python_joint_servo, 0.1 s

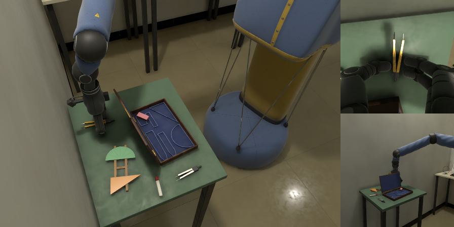R joints 107 20 -127 79 -63 21 -94, 908 -154 2, -1 -1 -100, -46 -89 1, 28, tips 0 -26 158, 15 25 160, -15 25 160. Torso joints 573. Camera 1141 470 844, -43 -45 -78, -75 66 2
arm.servo_j([1.860, 0.349, -2.214, 1.376, -1.099, 0.368, -1.642])
arm.gripper.move(0.028)
arm.move_thumb(0.000, -0.026, 0.158)
arm.move_index(0.015, 0.025, 0.160)
arm.move_middle(-0.015, 0.025, 0.160)
torso.move(0.573)

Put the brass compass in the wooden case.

arm.servo_j([1.858, 0.349, -2.214, 1.375, -1.097, 0.368, -1.642])
arm.gripper.move(0.027)
arm.move_thumb(0.000, -0.024, 0.159)
arm.move_index(0.015, 0.023, 0.160)
arm.move_middle(-0.015, 0.023, 0.160)
